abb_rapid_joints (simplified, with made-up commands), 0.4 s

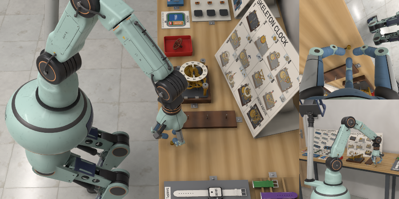R joints 38 13 108 9 51 -161, 345 -265 35, 0 1 -100, -48 88 0, 22, tips 0 -19 133, 16 9 133, -16 9 133. Torso joints 148. Base. Camera 302 -1231 1315, -2 66 -75, 100 -2 -4
MoveAbsJ [37.5,12.8,107.7,9.4,51.0,-161.4], v10, fine, tool0;
g_MoveTo 21.8;
Set_thumb [0.0,-19.1,132.6];
Set_index [16.2,9.4,132.5];
Set_middle [-16.4,9.3,132.6];
Set_torso [148.4];
Set_base [0.0,0.0,0.0];

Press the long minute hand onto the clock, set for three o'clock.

MoveAbsJ [37.3,14.1,108.6,9.6,48.7,-161.6], v40, fine, tool0;
Set_thumb [0.0,-18.8,132.7];
Set_index [16.3,9.4,132.4];
Set_middle [-16.0,9.5,132.5];
Set_base [0.1,0.1,0.0];
